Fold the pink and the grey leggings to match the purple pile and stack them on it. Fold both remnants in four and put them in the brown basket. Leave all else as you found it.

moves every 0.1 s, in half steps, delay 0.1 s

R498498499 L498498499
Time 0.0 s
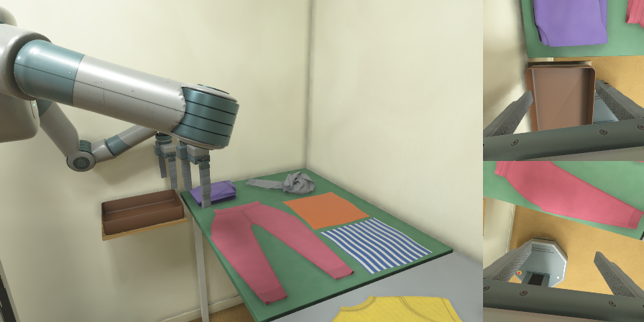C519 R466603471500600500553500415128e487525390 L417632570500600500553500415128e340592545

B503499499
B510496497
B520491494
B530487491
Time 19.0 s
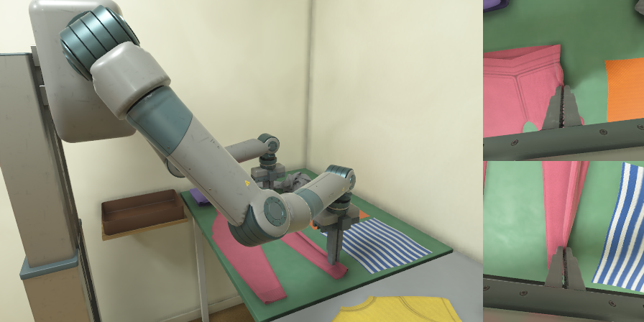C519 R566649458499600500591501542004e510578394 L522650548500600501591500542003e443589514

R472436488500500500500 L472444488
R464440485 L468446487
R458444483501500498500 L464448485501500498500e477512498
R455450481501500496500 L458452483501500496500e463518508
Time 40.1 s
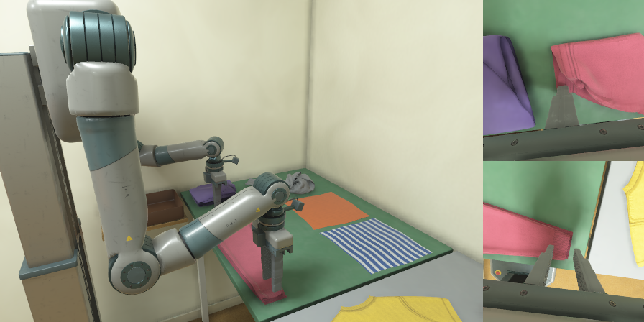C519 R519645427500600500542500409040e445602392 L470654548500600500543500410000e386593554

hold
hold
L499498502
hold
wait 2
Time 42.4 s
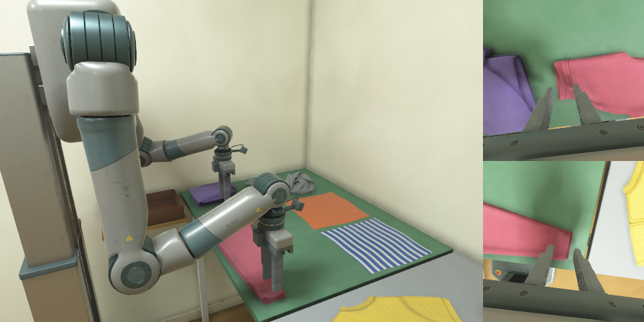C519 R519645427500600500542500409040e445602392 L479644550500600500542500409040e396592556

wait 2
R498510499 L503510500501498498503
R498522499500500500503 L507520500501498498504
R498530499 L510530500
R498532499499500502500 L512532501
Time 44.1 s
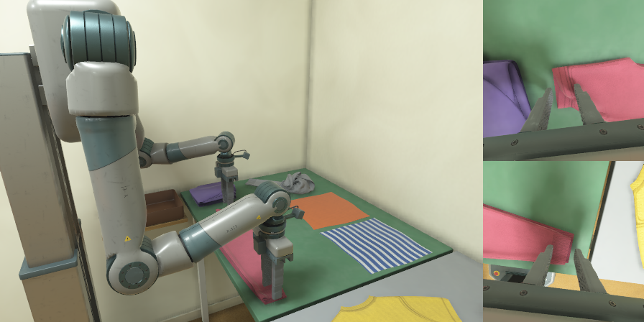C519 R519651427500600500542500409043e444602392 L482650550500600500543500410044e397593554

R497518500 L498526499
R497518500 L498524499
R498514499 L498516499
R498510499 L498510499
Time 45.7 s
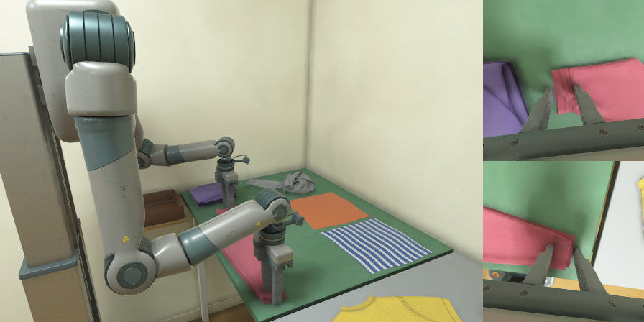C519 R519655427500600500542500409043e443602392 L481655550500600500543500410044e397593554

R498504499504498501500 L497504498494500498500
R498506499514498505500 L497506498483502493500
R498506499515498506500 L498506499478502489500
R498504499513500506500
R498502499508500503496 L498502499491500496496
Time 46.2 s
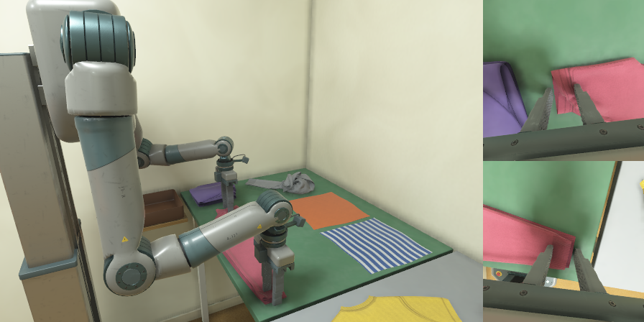C519 R519656427497600506543507410043e444602391 L481655550504600492542491410044e394593555

R499504502 L500502497494500498500
R498504503503500500495 L499502494496500499496
R497504505503500502500 L500502493
R495504507503500502496 L501502491498500499495
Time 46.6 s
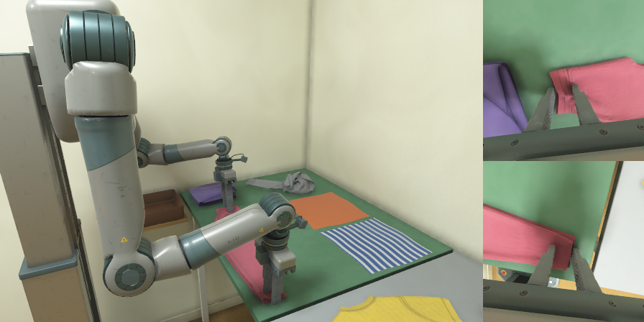C519 R519656427496600508543509410035e444602390 L482655550505599488542487410036e393593555

R494502508 L502502490498500499500
R494502508504500501495 L501502491497500498496
R494502508506500502500 L500502493
R495502507506500502496 L500502493497500498496
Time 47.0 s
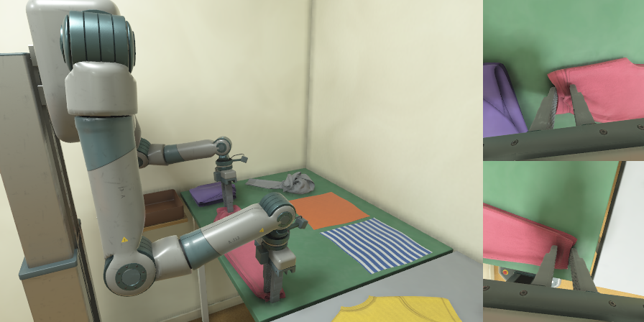C519 R519656428495599510543511410026e444602391 L482655549506599487542485410027e393593554

R494504508 L500502493
R495504507503500502496 L500504493496500499495
R494502508 L501502491
R494502508503500502495 L502502494496500499496
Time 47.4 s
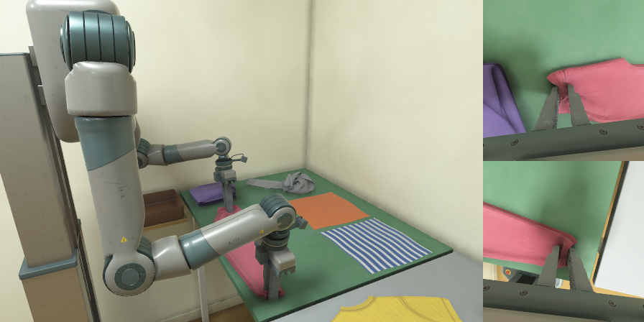C519 R518656429494599512543513411018e444602391 L482655548507599485542483411018e393593554

R494502508504502501500 L501502491
R495502507504502501493 L500504493498500499493
R495502507502500501493 L501502491498500499493
R497504505502500501500
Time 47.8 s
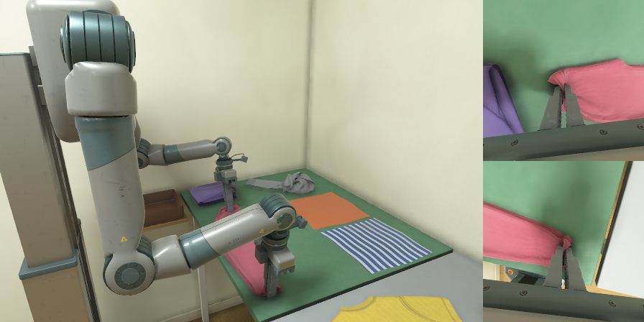C519 R518655430494599514542515411005e443602392 L483655547508598483542481411008e393593554

L499504494
hold
R497504500
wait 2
R496494502 L498494496
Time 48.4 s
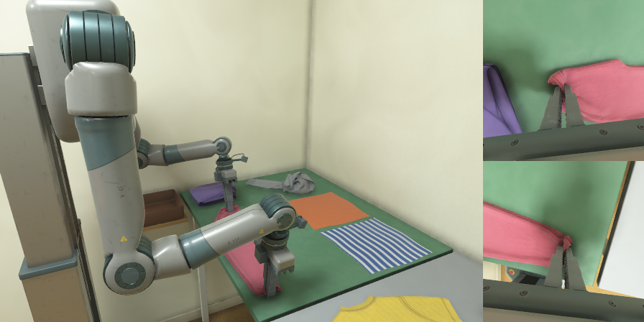C519 R517655431494599514543516411005e443602392 L483655547508598483542481411008e394593554

R495484504502500501500 L497482493497500498500
R494470508503500502500 L500464490494500498500
R495458511505500503500 L501450488491500496500
R492450514508500503500 L505440486489500495500
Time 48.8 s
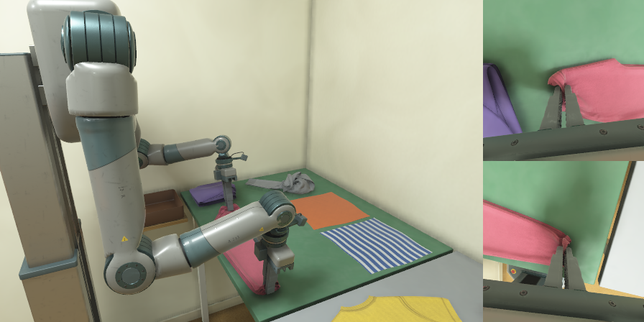C519 R517652432493598516542517411005e444602393 L484651545509598480541478412008e393593554

R493450517508500503500 L506438485490498493500
R495452518 L507436480489498492500
R495456521505498503500 L509438477487496491500
R497458522505496503500 L510440475486496488500
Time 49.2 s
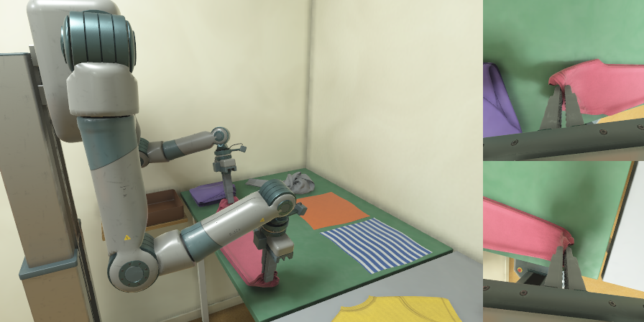C519 R516645435491598519542521412005e445602394 L485641543513596475541472413007e393593555

R497460525506496502500e525500503 L510440472485496487500
R499462526504496501500e533496481 L509440470485496487500
R500464527504496501500e541494465 L510442468485494487500
R502466526504496501500e544492465 L511446466486494488500
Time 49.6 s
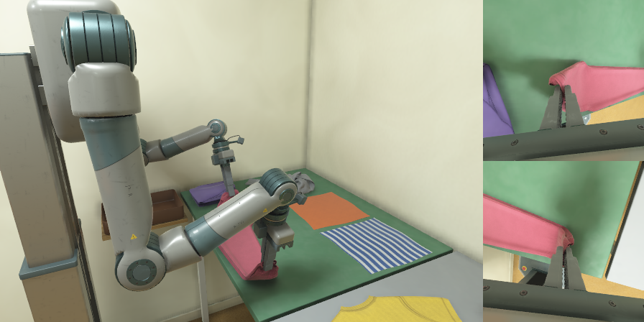C519 R516639439490597521544523413005e449602393 L486632539520592468541462417007e391593554

R502472526504496501500e541494470 L512452469488496489500
R502478521e533494481 L510460472489498492500
R500484517503498502500e525496488 L508468479492498494500
L503480485493498495500
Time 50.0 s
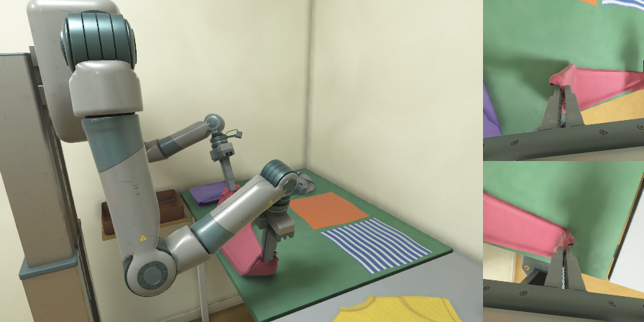C519 R517635443489597522545525414005e455601389 L488626534526589463541455420007e392594552

R498494506
hold
hold
hold
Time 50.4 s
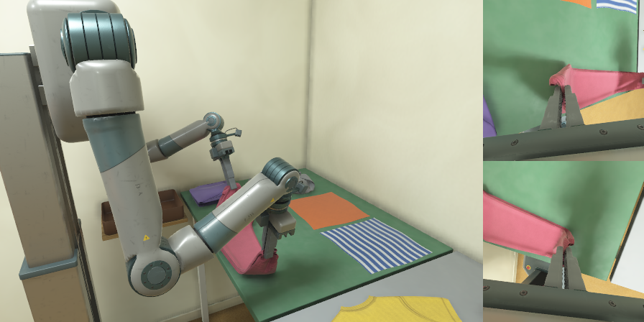C519 R517634444489597523545526415005e456601389 L489624533527588462541454421007e391594551

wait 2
R501486508501496498500e523494484 L502484494497498498500
R506472519503494500500e548488470 L506466487495494497500
R513450534504488501500e585478459 L511442478490490493500e508502496
R518436544505486503500e609468459 L513426470487486491500e505496511
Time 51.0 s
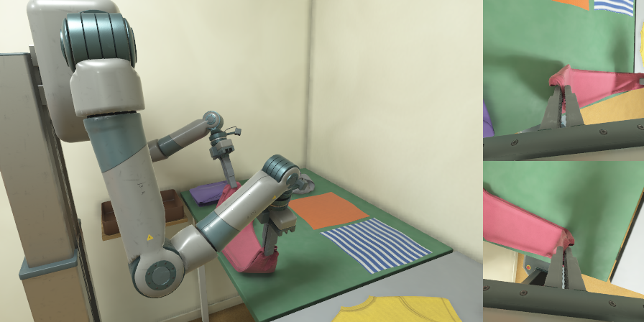C519 R517631446488596524548526416005e461599386 L490621532529587460542451423007e392595551

R523428550505482503500e624462470 L513418468484484489500e502496511
R527426553505482503500e625456482 L513416470484482489500
R531430556508480503500e625452490 L512420472484480489500
R536432557508478503500e624444494 L510424475484480489500
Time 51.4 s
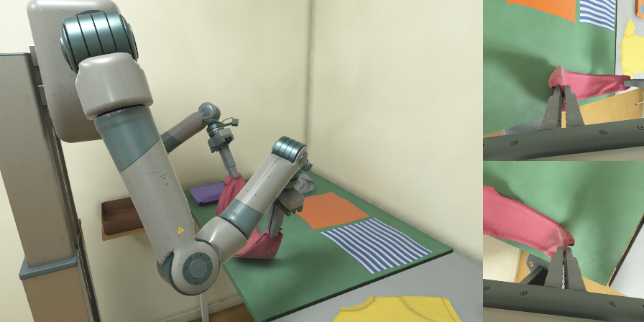C519 R522620454485596524555529422005e480593382 L492608528538582457546443432007e392594551

R543438554509474501500e625438492 L507430476485476490500
R546440552510472500500e622430493 L506434477487474494500e501504488
R553444554511470498500e620424496 L505436479489472495500e498498503
R556444556512470496500e616418501 L504438483489470495500e500498503
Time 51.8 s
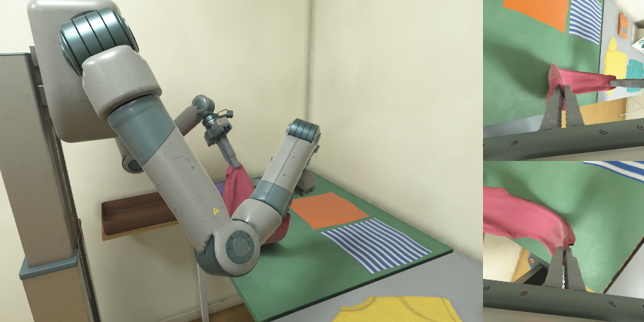C519 R529611463481595526566532432005e499583381 L493598524547577457552436443007e393595549

R560448557511470495500e612414508 L503442485489470495500
R563452556511470495500e607410511 L502446487489470495500
R565458553510472497500e599408516 L499452487489472495500
R564462548510474497500e582420523 L498460489489474495500
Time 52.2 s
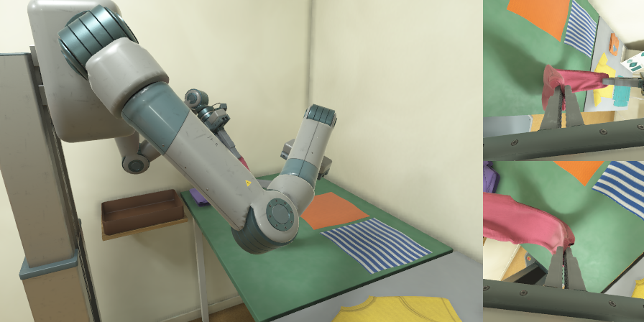C519 R539604472478594528577534446005e516569383 L494589522556573462558432455007e393596546

R556470539508480499500 L499468492491480496500
R543476530507484497500 L498476496494484498500
R525486520 L497484498496490499500
hold
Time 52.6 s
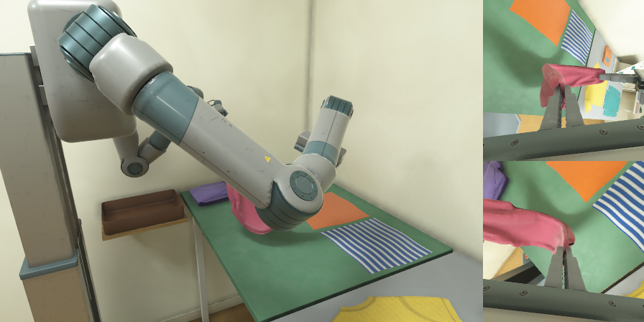C519 R546600478476593529582535455005e524562387 L494585521561571464561430464007e393598542

R503496502501498498500
R500496500
hold
hold
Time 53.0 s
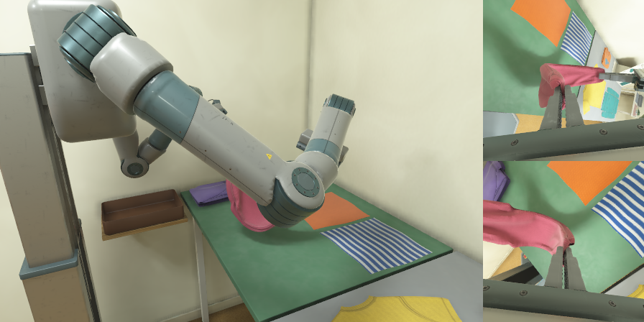C519 R547600478476593529583535456005e524562387 L494585521561571465561429465007e393598542

hold
hold
hold
hold
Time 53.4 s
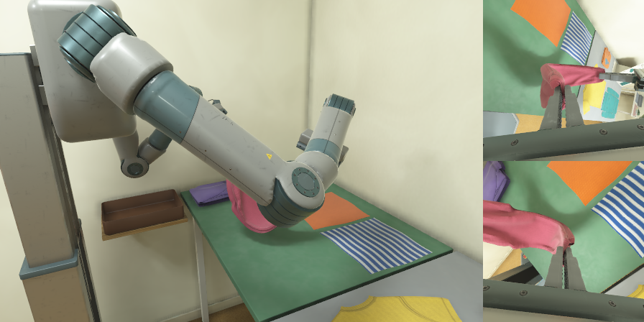C519 R547600478476593529583535456005e524562387 L494585521561571465561429465007e393598542

hold
hold
hold
hold
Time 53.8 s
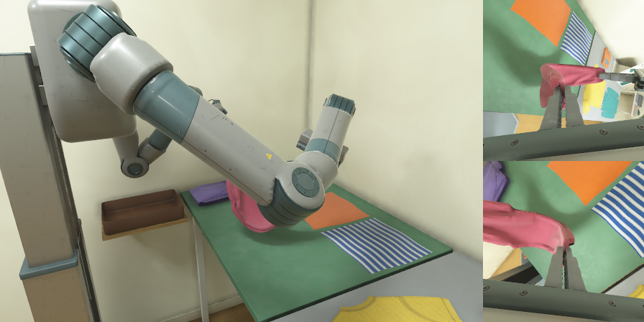C519 R547600478476593529583535456005e524562387 L494585521561571465561429465007e393598542

hold
hold
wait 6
B500500502
B500498509
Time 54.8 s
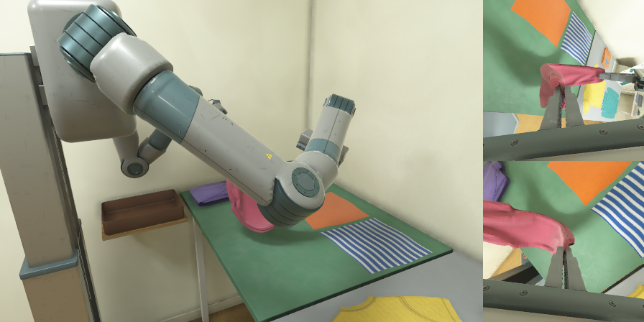C519 R547600479476593529583535456005e524562387 L494585521561571465562429465007e393598542

B500496521
B499494533
B499492544
B499490553
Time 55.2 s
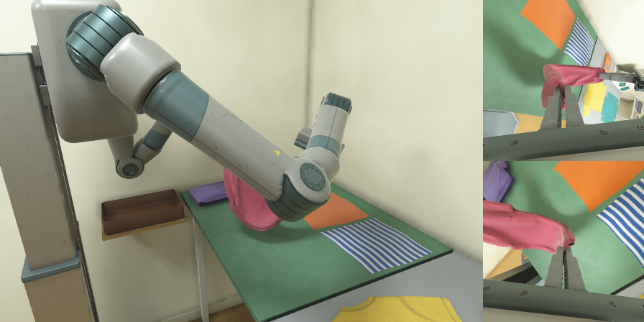C519 R545600489474593527586535463004e530562396 L488585527564571470564429470007e386598539

B500488562
B500487570
B500486576
B499486579
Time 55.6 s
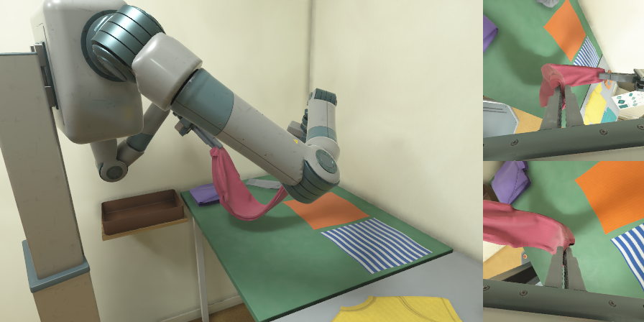C519 R536600512469593521592535481004e540562418 L473585538569571483569429484007e371598530

B499485581
B500485581
B500485580
B500486577
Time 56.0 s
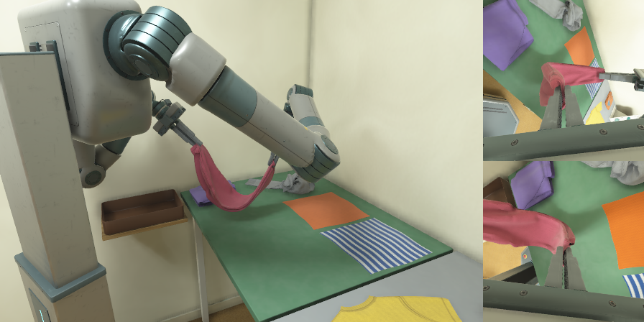C519 R520600536465593513594535503004e546562446 L453585547571571500571429500007e355598515

B499487572
B499488565
B499490556
B500491547
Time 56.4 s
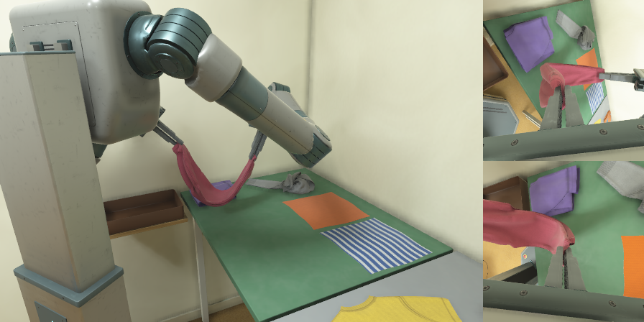C519 R503600553463593506591535521004e546562470 L435585551569571513569429514007e345598500

B500493536
B500495525
B500498513
hold
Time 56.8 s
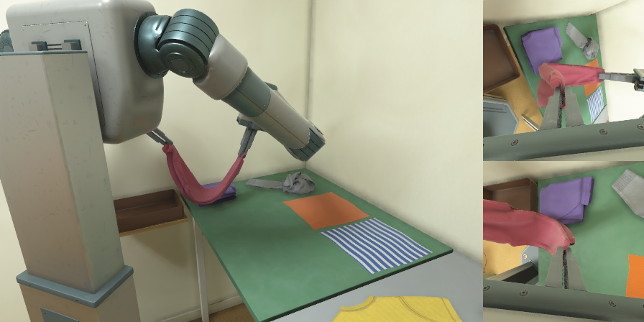C519 R495600559463593503589535528004e544562479 L428585551568571519568429519007e342598494

hold
hold
hold
hold
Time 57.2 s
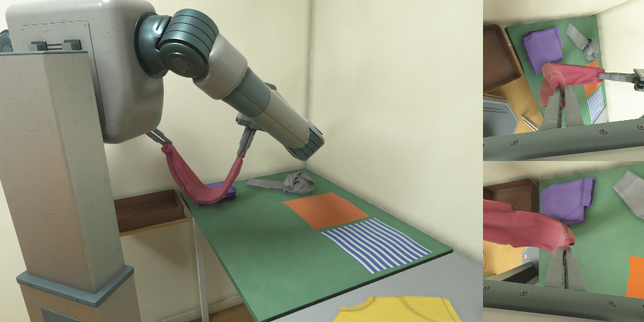C519 R495600559463593503589535528004e544562479 L428585551568571519568429519007e342598494

hold
hold
hold
R499498509500498500500 L498498506500498500500
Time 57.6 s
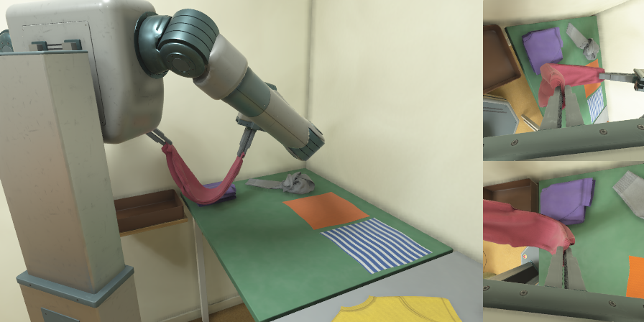C519 R495600559463593503589535528004e544562479 L428585551568571519568429519007e342598494

R497498522498496499500 L498498513500496500500
R497498542498494496500 L496500527500494500500
R496498558496492495500 L496500537500492500500
R496500565496490495500 L495500543500490500500
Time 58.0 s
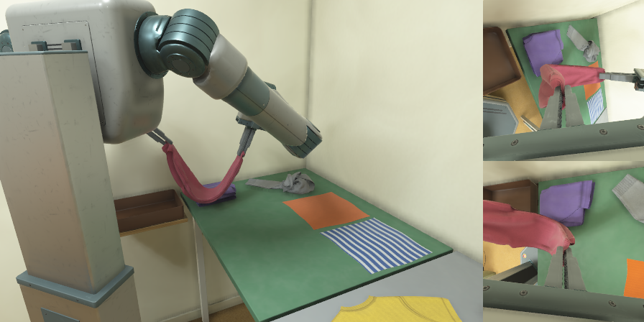C519 R495600565464593501589534530004e542560485 L428585555567571520568429521007e343597495

R495498570496490495500 L495498545500490500500
R495498570498490496500 L495498545501490498500
R494498571499490494500 L495498545501490498500
R497498571499490494500 L495500545501490498500
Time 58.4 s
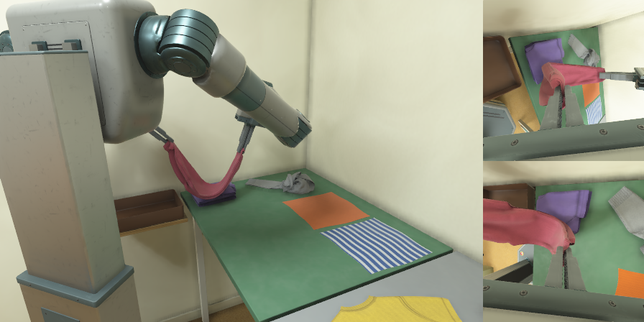C519 R494600576466594497588533534004e536554496 L427585562567571524566429525007e344597498

R497498571497490493500 L495498545502490501500
R497498567497490493500 L495500543502490501500
R496498561499490494500 L497498539502490501500
R497498549498492496500 L497498532500492500500
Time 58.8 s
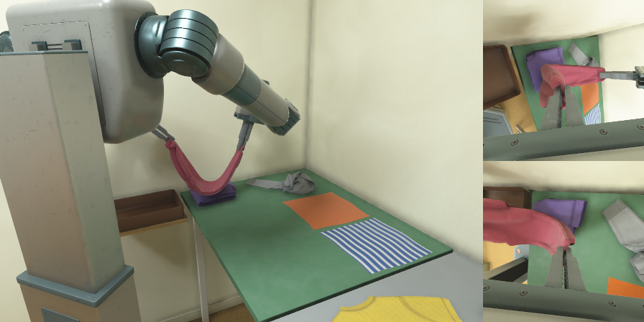C519 R494600587469595493587531538004e529547508 L426586569565571528565429528007e345596501

R498498538500494497500 L497498525500494500500
R499498522 L498498513500496500500
hold
R500498503501500498500
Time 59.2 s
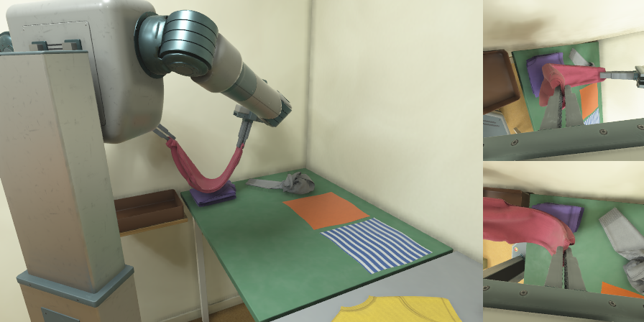C519 R494600592470595492586531540004e524544513 L426586573564571529564429529007e346596503

hold
hold
hold
hold
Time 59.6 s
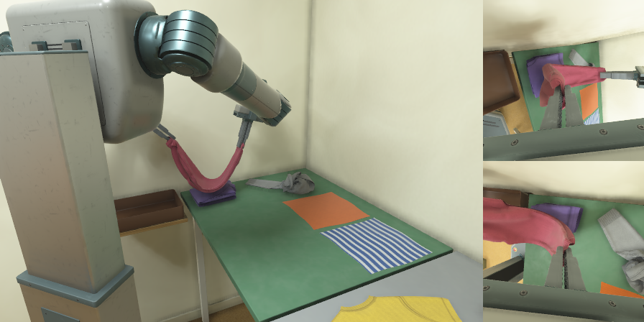C519 R494600592470595492586530540004e524543513 L426586573564571530564429529007e346596503

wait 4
R503504495 L505504496
R507512493 L509512494
R513524492 L515522493
R516532491 L517530493
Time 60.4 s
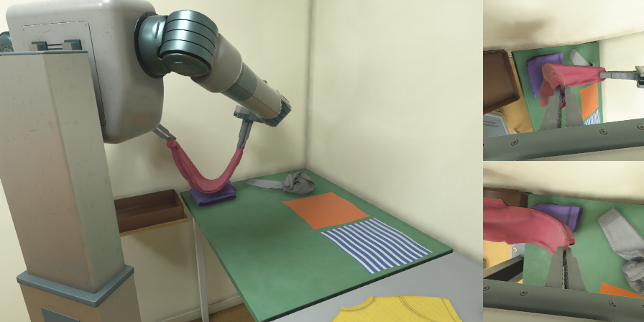C519 R495602592470595492586530541004e524544512 L427587572564571529564429530007e346596502

R516536491 L515536493
R513536492 L511538495501500498500
R512532494 L501538496
R508528496 L492540497
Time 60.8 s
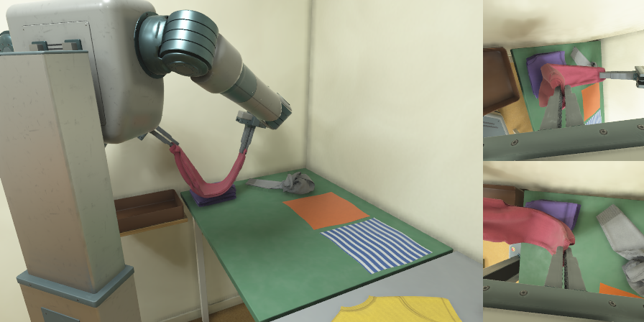C519 R497608591470595492586531540004e524546511 L429593572564571529564429529007e346598497

R505526496501500498500 L484538499502498497500
R503524495 L477538498501498496500
R503522495 L472538498
R502520497501500498500 L469536495501500496500
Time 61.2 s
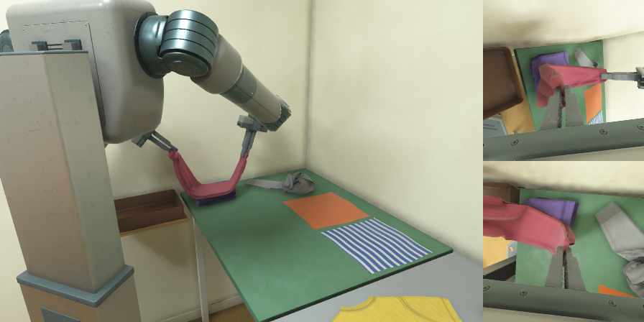C519 R498612591471595492586530541004e524547511 L426600572565569530563428529007e343598491

R501518496 L469534495502500497500
R501518496502500497500 L469536495502500497500
R501518496 L469534495502500497500
R501516496 L470534494502500497500e480500466
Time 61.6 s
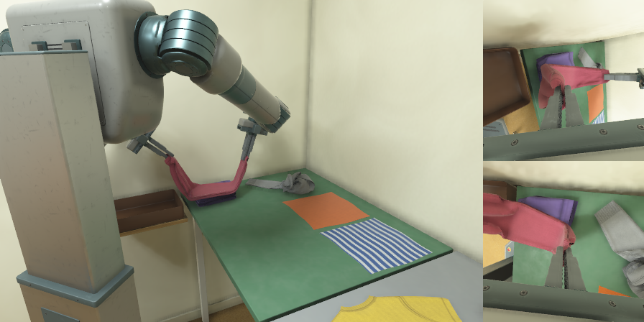C519 R498616591472596493587529541004e523549510 L421605571567568531562427529007e338598485

R500516497500500497500 L470532494502500497500
R500516497500500497500 L470532491502500497500
R500516497501500496500 L469530493
R501514496 L467530491501500496500
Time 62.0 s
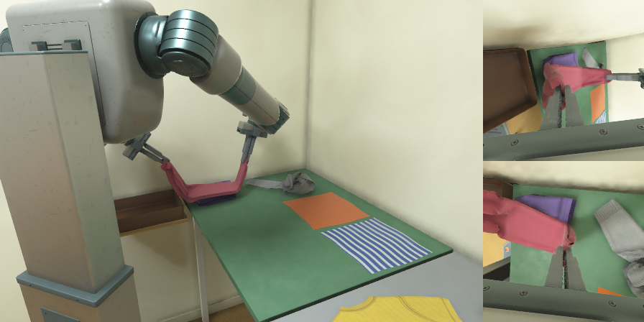C519 R498619591473596493587527541004e522549510 L417611571568566531560425528007e334598480

R501512496 L468528490501500496500
R501510496501500498500 L470524491
R501508496 L474518492502500497500
L480514493
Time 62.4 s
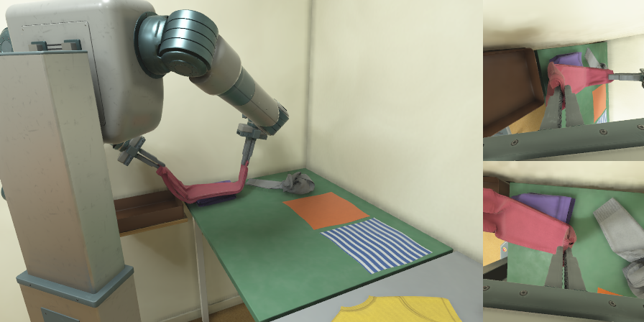C519 R498621590474596493588526541004e522550510 L412615569569565531559424527007e330597475

R500502497501500498500
hold
hold
L500500497
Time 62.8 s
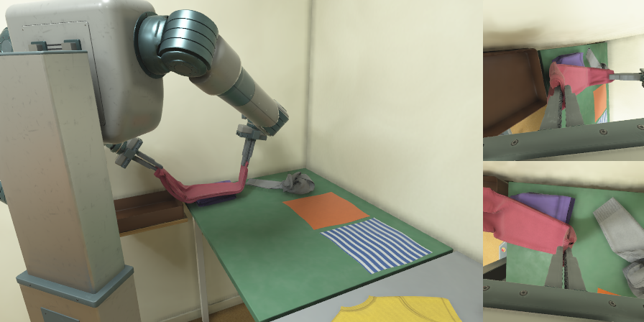C519 R498621590475597494588525541004e522551509 L410616569570564532558423527007e329597474

hold
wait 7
R493494495501498498500
R484488491501498496500
R472482485501498491500
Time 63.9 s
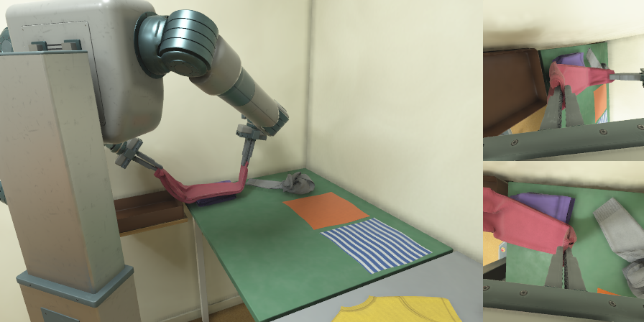C519 R497621590476597494588525541004e522551509 L410616569570564532558423527007e329597473

R462480481504500488500
R454482478503500485500
R452488478504500483500
R450494477504500483500
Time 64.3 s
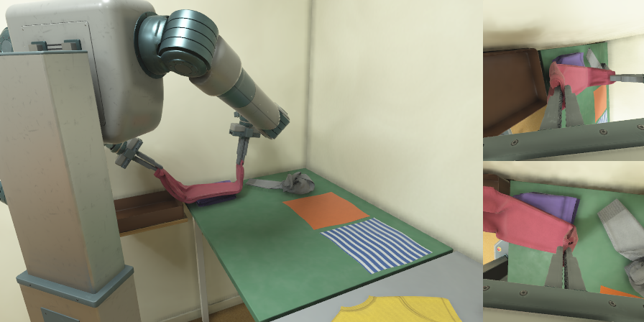C519 R491618587483598496589517542004e522553507 L410616569570564532558423527007e329597473

R448500476505500482500
R448502476505500479500
R448506476505500479500
R448508476505500479500
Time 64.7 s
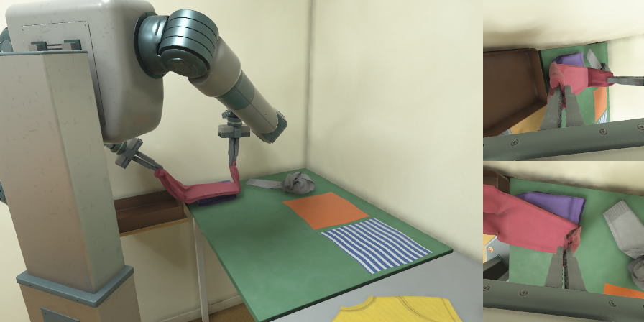C519 R483619584494600498591506542004e520557506 L410616569570564532558423527007e329597473

R450512477505500482500
R453516479506500485500e476514503
R456522479506500485500e476514500
R456526479508498486500
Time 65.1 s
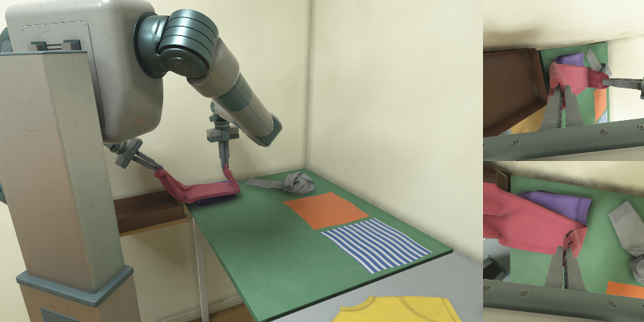C519 R476621581503600501591496542004e516559506 L410616569570564532558423527007e329597473

R458532480508500486500
R458534480506500487500
R462536481506500487500
R461536482506500487500
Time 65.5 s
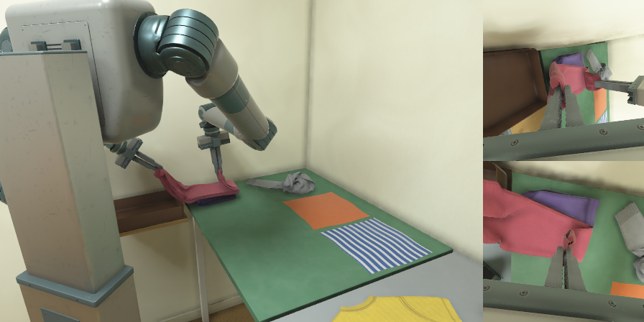C519 R469627578511599505590488542004e511563506 L410616569570564532558423527007e329597473

R464538482506500487500
R465540483505500489500
R467540484505500489500
R473540486504500491500
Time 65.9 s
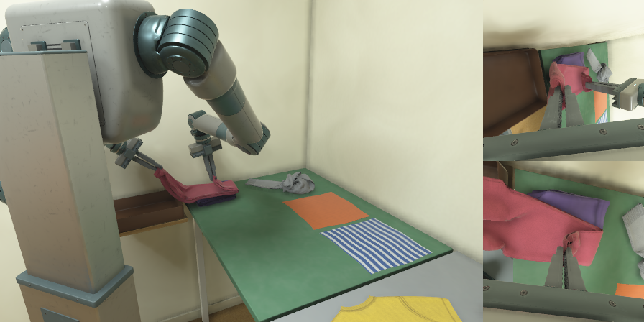C519 R463633576517598508589481541004e506566505 L410616569570564532558423527007e329597473

R478538487504500491500
R484532489
R489524492503500495500
R495516494
